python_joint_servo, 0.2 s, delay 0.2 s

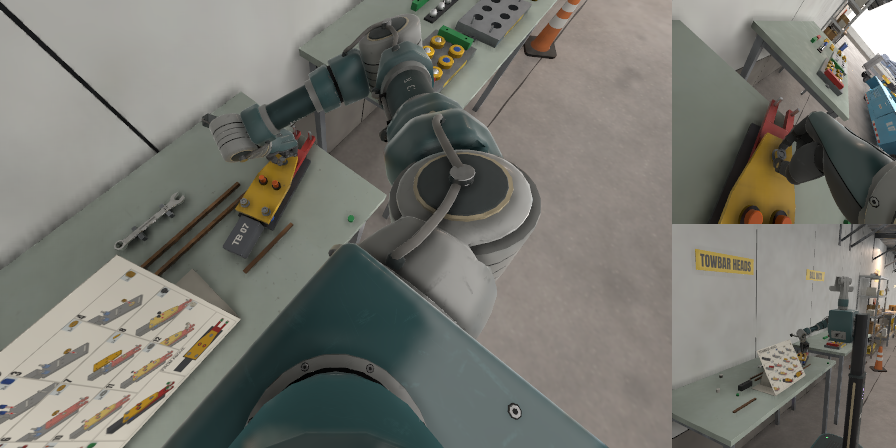R joints 70 50 -96 106 -132 103 -38, 480 -265 66, 0 -1 -100, 14 -99 1, 3, tips 15 34 124, 16 61 125, 6 44 63, -10 41 57, -22 41 51. Torso joints 795. Base. Head -49 69. Camera 90 -47 640, 23 -27 -93, -76 -65 0
arm.servo_j([1.214, 0.870, -1.679, 1.848, -2.306, 1.801, -0.657])
arm.gripper.move(0.003)
arm.move_thumb(0.015, 0.034, 0.124)
arm.move_index(0.016, 0.061, 0.125)
arm.move_middle(0.006, 0.044, 0.063)
arm.move_ring(-0.010, 0.041, 0.057)
arm.move_little(-0.022, 0.041, 0.051)
torso.move(0.795)
base.move(0.000, 0.000, 0.000)
head.move(-0.859, 1.200)

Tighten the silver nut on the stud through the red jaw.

arm.servo_j([1.368, 0.716, -1.823, 1.484, -1.708, 1.837, -0.019])
arm.gripper.move(0.000)
arm.move_thumb(0.017, 0.046, 0.120)
arm.move_index(0.018, 0.048, 0.121)
arm.move_middle(0.006, 0.045, 0.063)
arm.move_ring(-0.010, 0.043, 0.056)
arm.move_little(-0.021, 0.042, 0.051)
torso.move(0.796)
head.move(-0.858, 1.200)
